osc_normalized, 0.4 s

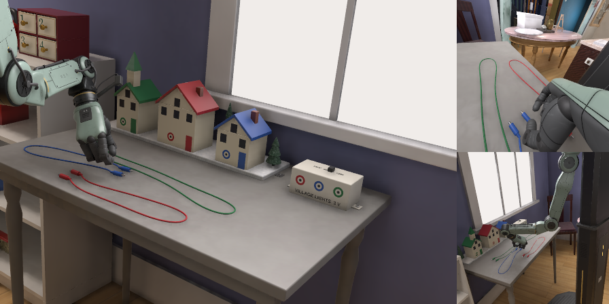R 463 161 822, 40 -11 -91, -55 -82 -14, 10, tips 22 36 129, 23 77 130, 8 53 90, -13 48 80. Base. Camera -141 -1081 1347, 59 73 -33, 79 -60 9

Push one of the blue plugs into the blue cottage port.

[0.020, -0.062, -0.134, -0.017, 0.040, 0.000, 0.82, 0.000, 0.000, 0.000, 0.000, 0.000, 0.000, 0.000, 0.000, 0.000, 0.000, 0.000, 0.000, 0.000, 0.000, 0.000]
